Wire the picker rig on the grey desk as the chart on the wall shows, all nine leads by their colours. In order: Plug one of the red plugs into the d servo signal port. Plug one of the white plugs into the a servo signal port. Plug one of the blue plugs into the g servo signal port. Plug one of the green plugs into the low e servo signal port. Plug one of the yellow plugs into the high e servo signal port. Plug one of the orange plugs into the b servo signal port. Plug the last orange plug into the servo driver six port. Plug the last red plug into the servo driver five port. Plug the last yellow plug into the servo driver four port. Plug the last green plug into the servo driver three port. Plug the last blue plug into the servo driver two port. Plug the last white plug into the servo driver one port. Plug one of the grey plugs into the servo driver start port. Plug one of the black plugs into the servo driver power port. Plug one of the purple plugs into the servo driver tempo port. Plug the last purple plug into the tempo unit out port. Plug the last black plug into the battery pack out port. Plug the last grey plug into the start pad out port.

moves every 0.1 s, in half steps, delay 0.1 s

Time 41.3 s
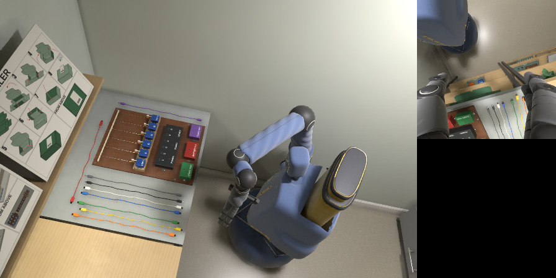C556 R570842390500600500448500415152t500408677i515590678m485590678e644792479

R503498500
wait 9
B498503500
B492512500
B485525500
B478536500
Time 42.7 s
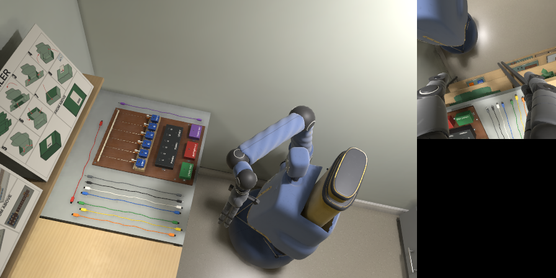C556 R570842386500600499448499415152t500408677i515590678m485590678e644792473

B472544500
B469549500
B468551500
B469550500
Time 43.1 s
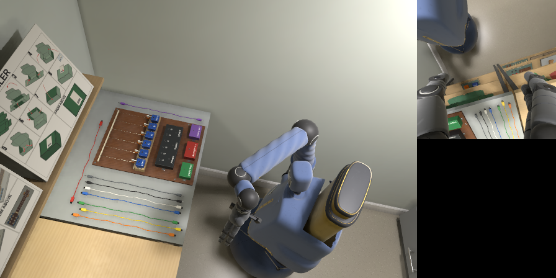C556 R571842363500600500448500415152t500408677i515590678m485590678e645792450

B471546500
B476538501
R501498501 B483527501
B491514500
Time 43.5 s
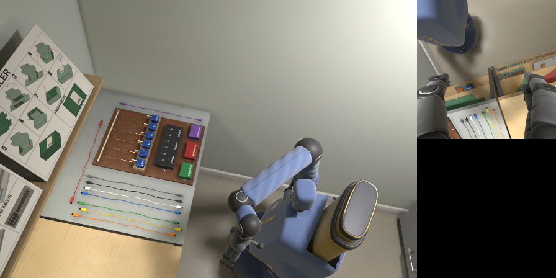C556 R571842341500600500448500415152t500408677i515590678m485590678e644792431

hold
hold
hold
hold
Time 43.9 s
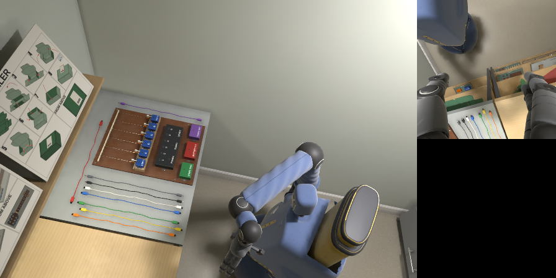C556 R570842340500600500448500415152t500408677i515590678m485590678e644792429

hold
hold
Rt500505500i500495500m500495500
Rt500512500i500488500m500488500
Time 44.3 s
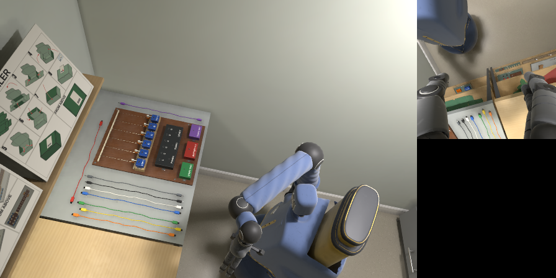C556 R571842339500600500448500415152t500410677i515589678m485589678e644792429

R501500499t500511500i500489500m500489500
Rt500510499i500490499m500490499
Rt500507499i500490499m500490499
Rt500506500i500489500m500489500
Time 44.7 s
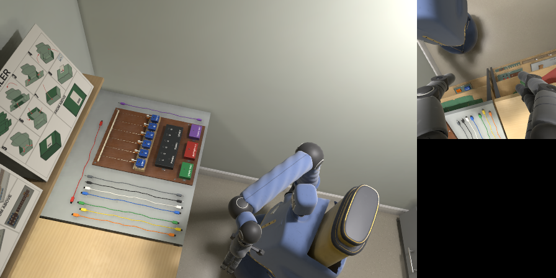C556 R570842339500600500448500415127t500424677i515573678m485573678e645792429

Rt500506500i500488500m500488500
Rt500507500i500488500m500488500
Rt500508500i500488500m500488500
Rt500508500i500488500m500488500
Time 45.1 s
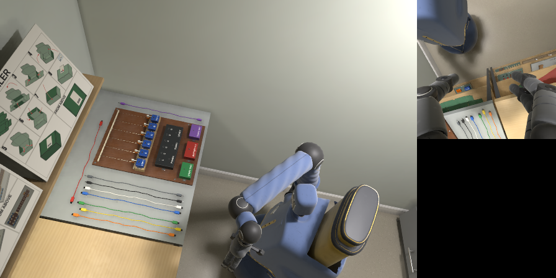C556 R570842339500600500448500415104t500432677i515559678m485559678e645792429

Rt500508500i500488500m500488500
Rt500509500i500488495m500488495
Rt500509500i500488489m500488489
Rt500510500i500487483m500487483
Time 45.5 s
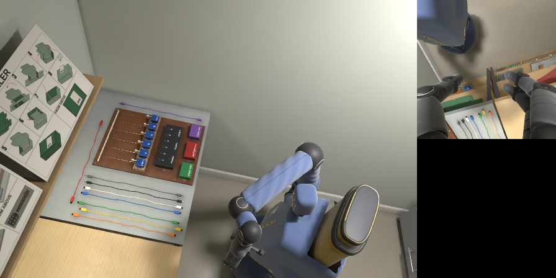C556 R570842339500600500448500415081t500441677i515545675m485545675e645792429

Rt500510499i500489487m500489487
Rt500512492i500490493m500490493
Rt500512487i500490498m500490498
Rt500512484i500489500m500489500
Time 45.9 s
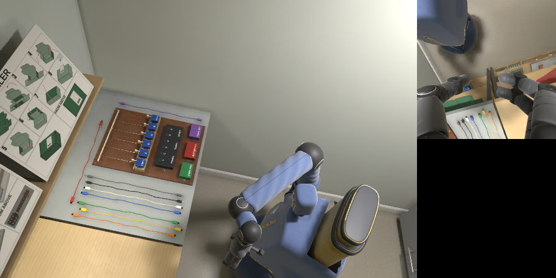C556 R570842339500600500448500415048t500458669i515528660m485528660e645792429

Rt500511489i500495500m500495500
Rt500508495i500495500m500495500
Rt500506499
Rt500505500
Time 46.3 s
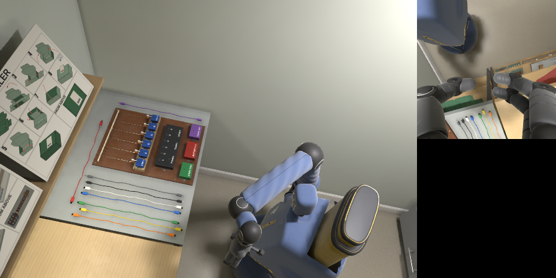C556 R570842339500600500448500415029t500470659i515521660m485521660e645792429

Rt500506500
Rt500503499
Rt500506497i500495498m500495498
Rt500501500i500499500m500499500
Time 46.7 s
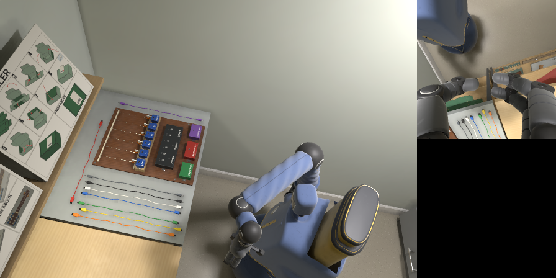C556 R570842339500600500448500415021t500475657i515519660m485519660e645792429

Rt500505499i500497499m500497499
Rt500502502i500503501m500503501
Rt500501501
hold
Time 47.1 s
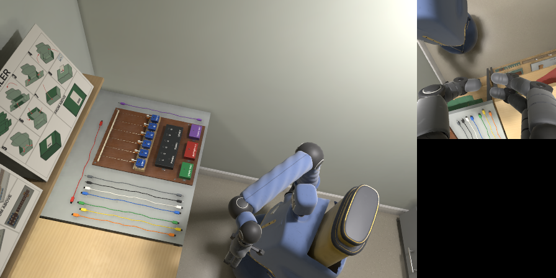C556 R570842339500600500448500415017t500479658i515519660m485519660e645792429

hold
hold
hold
R504498498
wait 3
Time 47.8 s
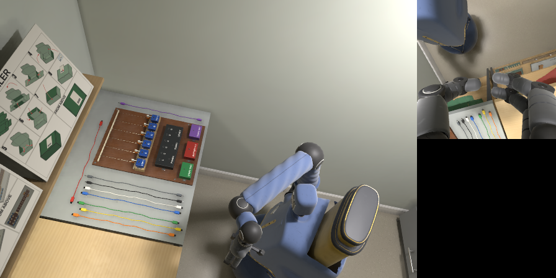C556 R571842339500600500448500415019t500478658i515520660m485520660e645792429

R503496500
R503494500
R501488499e499490501
R501482499e499482499
R501474499e501474499
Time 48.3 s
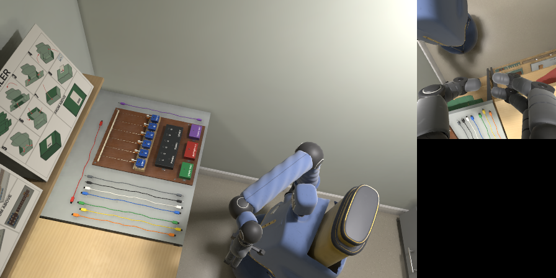C556 R571841339500600500448500415019t500478658i515520660m485520660e644790429

R503470500e501470499
R503462500e500462500
R501456499e499458501
R501450499e493458505
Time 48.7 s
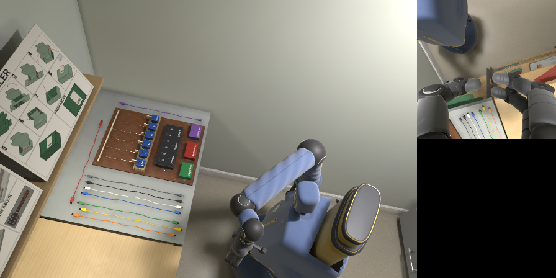C556 R571834339500600500448500415019t500478658i515520660m485520660e644783429

R503446500e490460507
R503448500e495458506
R503454500e497458503
R501456499e500458500
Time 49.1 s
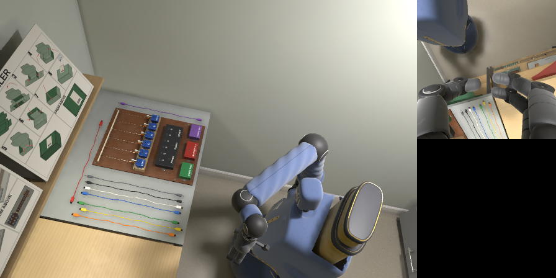C556 R571823339500600500448500415019t500478658i515520660m485520660e643774430

R501458499e500458500
R503456500e500458500
R503456500e499458501
R503458500e500458500
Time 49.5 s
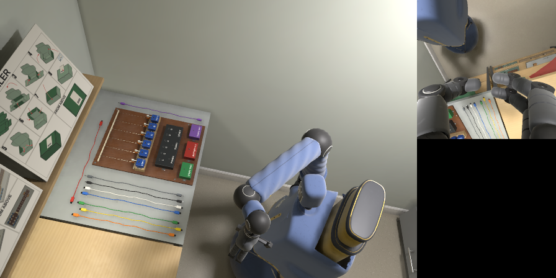C556 R571814339500600500448500415019t500478658i515520660m485520660e643765430

R501458499e497458500
R501454499e497458500
R501454499e499458501
R503458500e500458500
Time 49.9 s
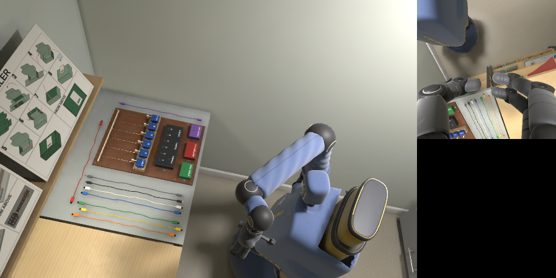C556 R571805339500600500448500415019t500478658i515520660m485520660e643756430

R503456500e499458501
R503456500e499458501
R503456500e500458500
R501458499e501458499
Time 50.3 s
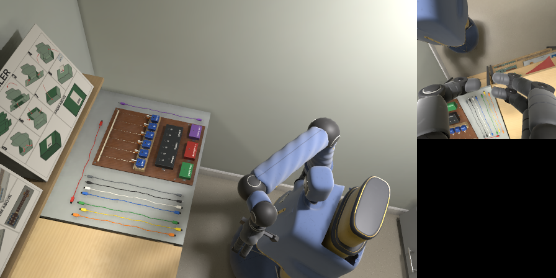C556 R571796339500600500448500415019t500478658i515520660m485520660e643747430

R501458499e500458500
R503458500e500458500
R503454500e499458501
R503456500e499458501
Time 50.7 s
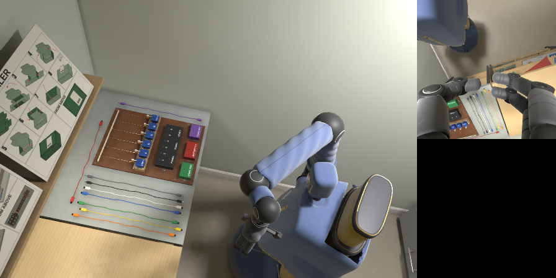C556 R571787339500600500448500415019t500478658i515520660m485520660e643738430

R501458499e499458499
R501456499e499458499
R504456498e500458500
R503456500e499460501
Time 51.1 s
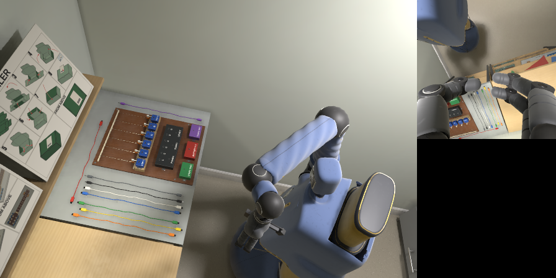C556 R571778339500600500448500415019t500478658i515520660m485520660e643729430

R503458500e499460501
R501456499e496460502
R501456499e497458500
R503456500e500456500
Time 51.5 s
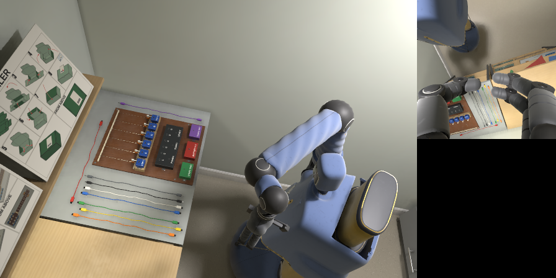C556 R571769339500600500448500415019t500478658i515520660m485520660e643720430

R503458500e501456499
R504456498e500458500
R503454497e499458501
R503456500e499458501
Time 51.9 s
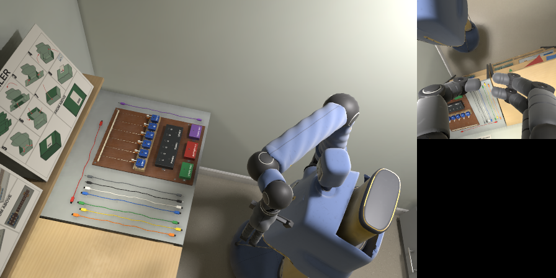C556 R571760339500600500448500415019t500478658i515520660m485520660e643711430

R503456500e499458501
R503458500e500458500
R501456499e499458501
R501458499e500458500
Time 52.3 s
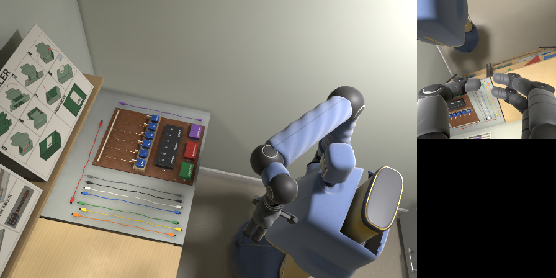C556 R571752339500600500448500415019t500478658i515520660m485520660e643704430

R503462500e503458497
R503468500e508456491
R504474498e507466493
R503482497e501480499
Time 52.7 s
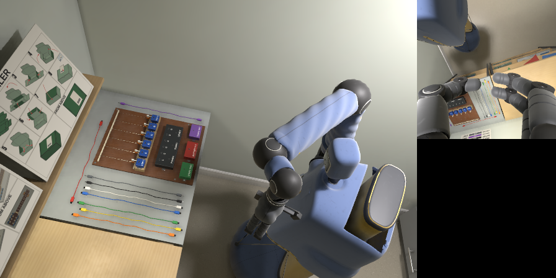C556 R571744339500600500448500415019t500478658i515520660m485520660e645693429

R501490499e496494502
hold
R503496500
hold
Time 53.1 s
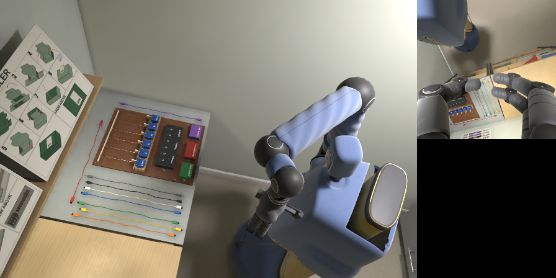C556 R571742339500600500448500415019t500478658i515520660m485520660e645692429

hold
hold
hold
R503492500e499496501
R503486500e499488501
